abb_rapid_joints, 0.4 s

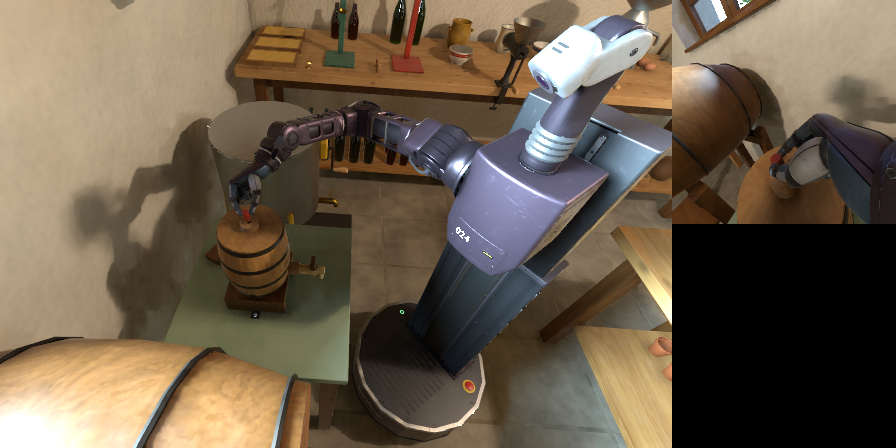R joints -36 71 42 111 93 -40 50, 453 -367 309, 38 73 -57, 88 -47 -3, 4, tips 13 28 104, 13 51 105, 6 38 53, -9 36 47, -18 35 43. Torso joints 657. Base. Camera 606 152 841, -42 -52 -74, -81 58 5
MoveAbsJ [-35.5,70.8,41.9,111.1,93.3,-39.8,50.0], vmax, fine, tool0;
g_MoveTo 3.6;
Set_thumb [13.3,28.3,104.3];
Set_index [13.4,51.3,105.1];
Set_middle [5.7,37.7,52.9];
Set_ring [-8.6,35.8,47.0];
Set_little [-18.3,34.7,43.2];
Set_torso [656.7];
Set_base [0.0,0.0,0.0];

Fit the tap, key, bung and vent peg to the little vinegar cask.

MoveAbsJ [-35.5,70.6,40.5,110.8,93.0,-38.6,49.2], vmax, fine, tool0;
g_MoveTo 0.0;
Set_thumb [15.7,41.3,100.3];
Set_index [14.8,39.7,101.2];
Set_middle [5.7,37.2,53.6];
Set_ring [-9.2,36.3,46.3];
Set_little [-17.8,34.3,43.5];
